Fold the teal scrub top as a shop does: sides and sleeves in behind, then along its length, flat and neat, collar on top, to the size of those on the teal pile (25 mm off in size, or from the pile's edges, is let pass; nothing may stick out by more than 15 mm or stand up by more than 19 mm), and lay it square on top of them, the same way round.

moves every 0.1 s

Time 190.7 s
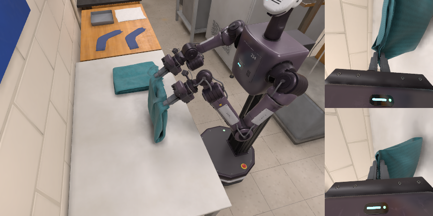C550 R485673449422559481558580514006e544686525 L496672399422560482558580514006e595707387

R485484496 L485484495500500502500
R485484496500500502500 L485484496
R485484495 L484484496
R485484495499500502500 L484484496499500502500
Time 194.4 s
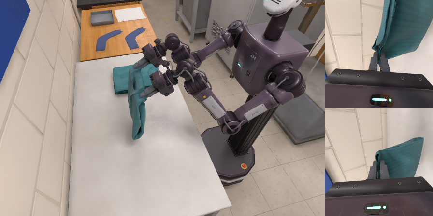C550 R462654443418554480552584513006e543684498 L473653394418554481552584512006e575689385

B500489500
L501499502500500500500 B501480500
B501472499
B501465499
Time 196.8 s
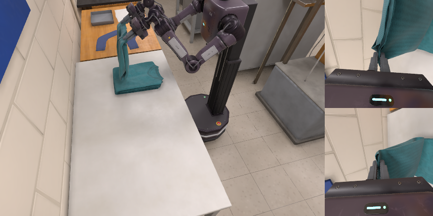C550 R430654558418554481553584512006e512684611 L440653508418554482553584511006e542690498

hold
hold
hold
hold
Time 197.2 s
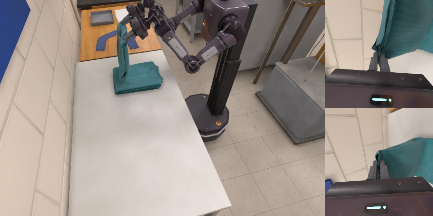C550 R431654557418554482552584512006e512684611 L441653508418554482553584512006e542689499

hold
hold
hold
hold
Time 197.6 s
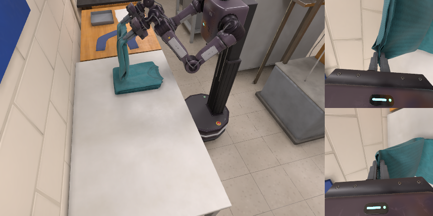C550 R431654557418554482553584512006e512684611 L441653508418554482553584512006e542689499

hold
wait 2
R500499499 L499499499
R497499497 L497499497
R493499494 L494499494
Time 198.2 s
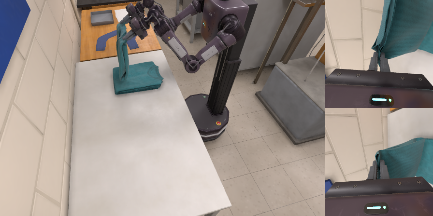C550 R430654557418554482553584512006e513684610 L440653508418554482553584512006e542689498

R490499492 L491500492
R487499491 L489500492500499501500
R486499491499499501500 L488499492
R487499492 L488499492
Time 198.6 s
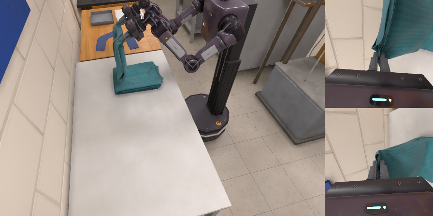C550 R423654553418554481553584512006e515683602 L434653504418554481552584512006e541686496

R488500493 L488500493
R488499495 L488500495499499501500
R487500496500500501500 L488501496
R487503497 L487504497
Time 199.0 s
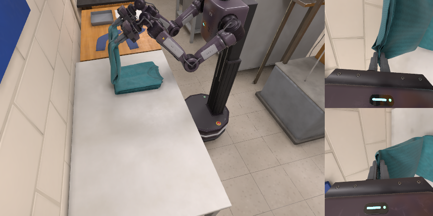C550 R417655550418554481552584512006e516682595 L428654501418553480552585512006e539683494

R487506497 L487507497
R487510498500500500500 L488510497500500500500
R489512498 L489512498
R493514499500500500500 L493514499500500499500
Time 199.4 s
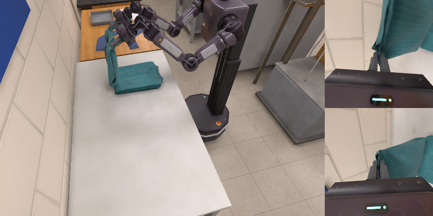C550 R410659548418554481553584513006e517681591 L422659499418554480552584512006e538681492

R499514500500500499500 L499515500
R505514502 L505515502501500499500
R509515504 L509514503
R511514505500500499500 L511513504
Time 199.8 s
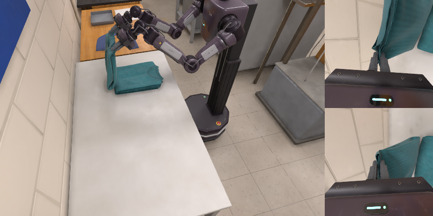C550 R411666548419555481554583513006e520685591 L423666500419555481554583513006e541684491

R512512504 L512512504500500499500
R513510504 L513511504
R515509505 L515509504
R516508505501500499500 L516508504
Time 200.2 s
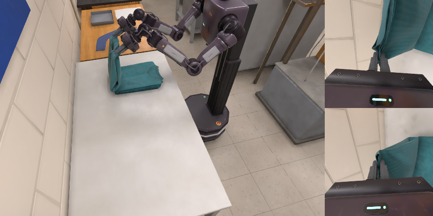C550 R417672550420556480555583513006e523690594 L428671501420556481555583513006e545689490

R517508505 L517508505500500499500
R517508505 L517508505
R516509505 L516508505
R515509505 L515509504
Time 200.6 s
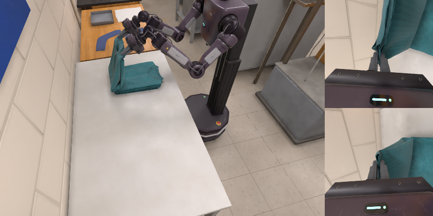C550 R423676552420557481555582513006e526695598 L435675503420557481555582513006e550694490

R515510504500500499500 L515510504500500499500
R515510504 L515510504
R515510504 L514510504
R514510504 L514510504
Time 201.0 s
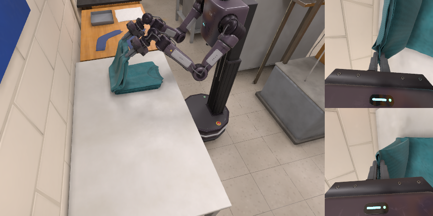C550 R430681553421558481556582513006e529699602 L441680504421558481556582513006e555698489

R514510504 L514510504
R514510504e506508510 L514510504
R515510504e506508510 L514511504
R514510505e508507507 L514511504500500499500
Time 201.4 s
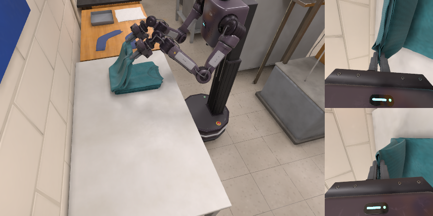C550 R436686554421558481556582514006e532703607 L447685505421558481556582513006e560701486

R514511505500500499500 L514511504
R514511504 L514511504
R514511503 L513511504
R512510504 L512510503
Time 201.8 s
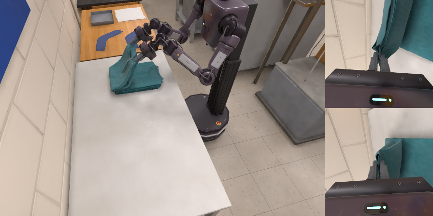C550 R441691556421559481557581514006e536707611 L453691507421558481557581513006e566703484

R511508503 L511508503
R509506502 L509506503
R506504502 L506504502
L503502501
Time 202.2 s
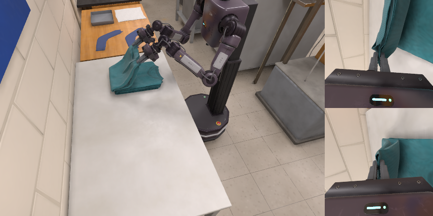C550 R444694556421558481557581514006e538709613 L456693508421558481557581513006e569704481

hold
hold
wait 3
R502498501
hold
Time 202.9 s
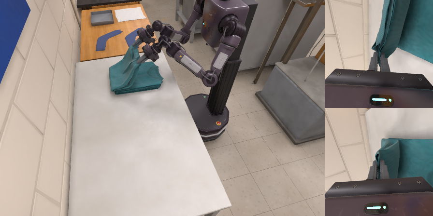C550 R445694556421559481557581514006e538709613 L456694508421559481557581513006e570704481

hold
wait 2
R503500501 L503500501
R505502502 L504502502
R508504502 L507505502501500500500
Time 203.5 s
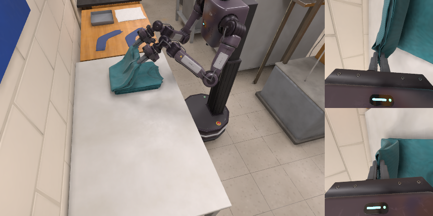C550 R445695557421559481557581514006e539709613 L457695508421559481557581513006e570704481

R510506502 L509506502
R511508503 L511508503
R511509504 L512509504
R512509503 L512510504
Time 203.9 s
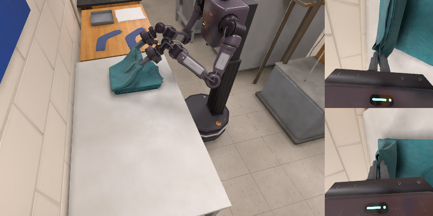C550 R450699558421559481557581514006e543711616 L461699509421559481557581514006e575704478

R512509503 L512510503
R512510503 L512510503
R512510503 L511510503
R511510503 L511510503
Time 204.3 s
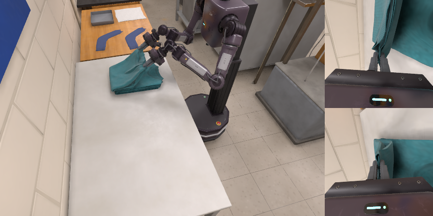C550 R454704559421559481557581514006e548714618 L466703510421559481557581514006e579703472

R511511503 L511511503
R511511503e510503507 L511511503
R511510503e509503507 L511510504
R511510504500500500500e511503505 L510511504
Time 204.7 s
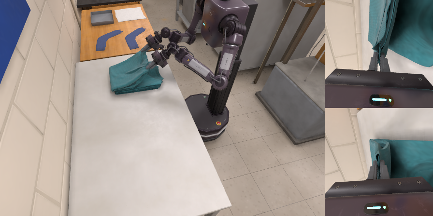C550 R459709559421559481557581514006e553715621 L470708511421559481557581514006e582699466

R510511504 L510511503
R510512503 L511511503
R510511503 L511511503
R511511503 L510511504
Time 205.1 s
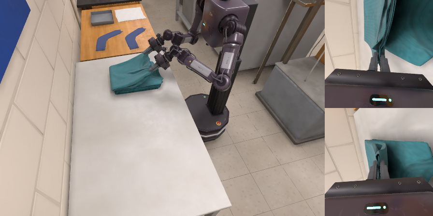C550 R463714561421559481557581514006e559717624 L475714511421559481557581514006e583694460

R510511503 L509512504
R510512503 L509511504
R509512503 L510512503
R509511503500500501500 L510512503
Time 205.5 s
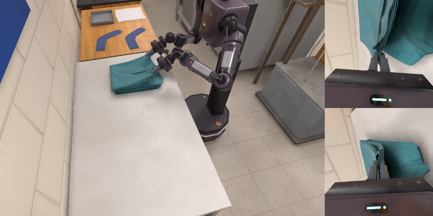C550 R467720561421559481557581514006e566718626 L478719513421559481557581514006e582688456

R509512503 L509512503500501501500
R510512503499500501500e511500510 L509512503
R509512503e510499510 L509513504
R509512503 L510513503
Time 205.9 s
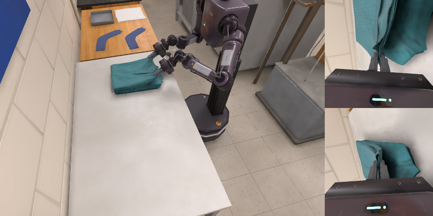C550 R471725562421558481556582513006e571718630 L482725513421558482557581514006e580683453

R509513503 L509512503
R508511502 L508511503
R507509502 L507510503
R505507502 L506507503
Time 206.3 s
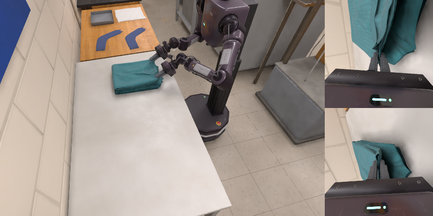C550 R474730563421558481556582513006e575718633 L485730514421558482557581514006e578681452

R504505502 L504504502
hold
L502500501
hold
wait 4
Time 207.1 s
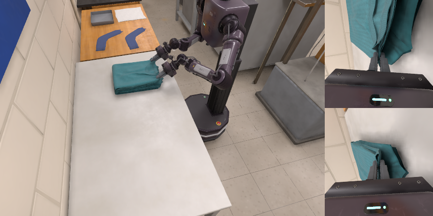C550 R475732563421558481556582513006e576718634 L486732514421558482557581514006e577681452

R501500501 L502500502
hold
hold
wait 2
R502501501 L502501502499499501500
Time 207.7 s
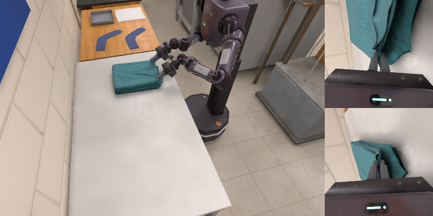C550 R475732563421558481556582513006e576718634 L486732514421558482557581514006e577681453

R502503501 L503503502
R503504501 L503503501
R503503501500500501500 L504503501
R504503501 L504503502
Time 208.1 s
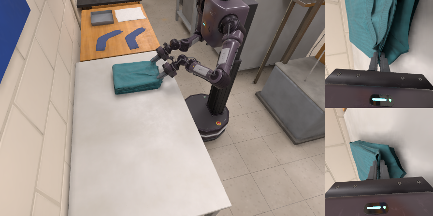C550 R475734563420557481556582513006e577717634 L487733515420558481556582513006e575680453

R504503501 L503503502499500501500
hold
R501500501 L502500501
hold
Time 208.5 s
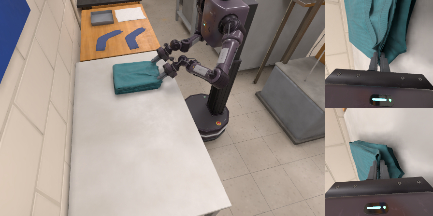C550 R476735563420557481555582513006e578717635 L487735515420557481555582513006e573680454

hold
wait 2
R501499501500500500515 L501498501500500500515
R500498501
L501498501
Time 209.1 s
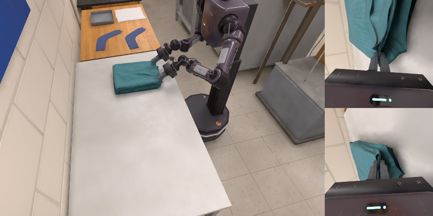C550 R476734564420557481555582513012e578717635 L487734515420557481555582513006e573680454

R500498501500500499500 L501497501501500500500
R501497501 L501497501
L501498501500500499500
hold
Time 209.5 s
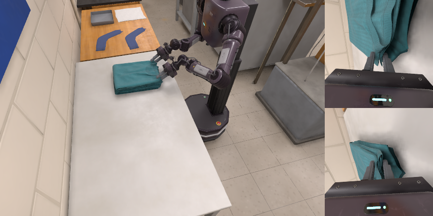C550 R476734564421558481556582513021e578717634 L487733515420558481556582513021e575680453

R500499501 L501499501500500500500
hold
hold
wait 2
Le498497499
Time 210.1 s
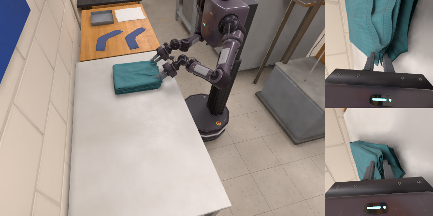C550 R476734564421558481556582513021e578717634 L487733515420558481556582514021e575680453

Le491488497
Le487481495
Le486479495
Le487480496
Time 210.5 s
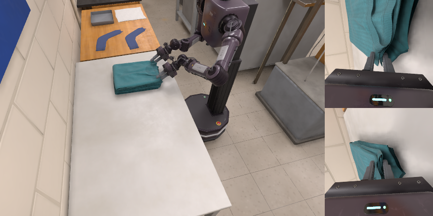C550 R476734564421558481556582513021e578717634 L487733515420557481556582513021e569673451

Le487481498
Le488482499
Le488483500
Le489484501
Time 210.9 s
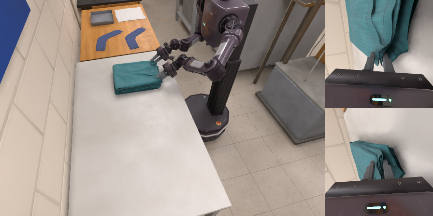C550 R476734564421558481556582513021e578717634 L487733515420557481556582513021e563663451

Le490484501
Le490485502
Le489485503
Le488486505
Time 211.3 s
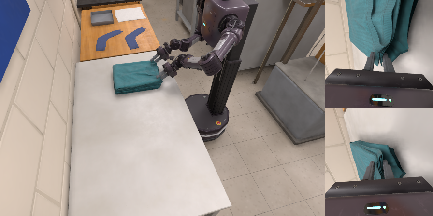C550 R476734564421558481556582513021e578717634 L487733515420557481556582513021e558655452

Le488488506
Le488488507
Le487487510
Le485486511
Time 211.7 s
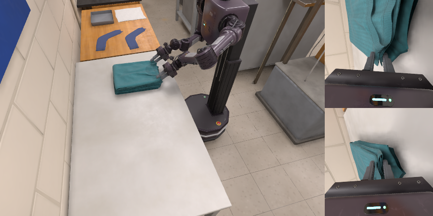C550 R476734564421558481556582513021e578717634 L487733515420557481556582513021e552648456

Le485486513
Le485486515
Re495501501 Le484485516
R501499500e482499511 Le489490512
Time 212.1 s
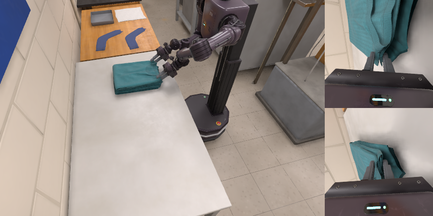C550 R476734564421558481556582513021e577717635 L487733515420557482556582513021e544641463

Re467495521
Re460491525
Re459488524
R501499500e459485521
